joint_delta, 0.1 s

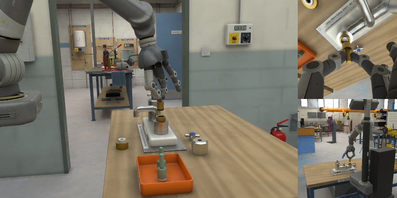R joints 29 18 18 109 -22 49 -61, 597 -130 187, 20 -6 -98, 73 68 11, 4, tips 0 -13 175, 30 95 176, 0 14 177, -30 94 176. Torso joints 791. Camera 304 -1018 349, 27 95 -19, 96 -28 -3

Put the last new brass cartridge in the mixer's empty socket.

R496501498497494506502496t500528484i500501500m500457472r500500500
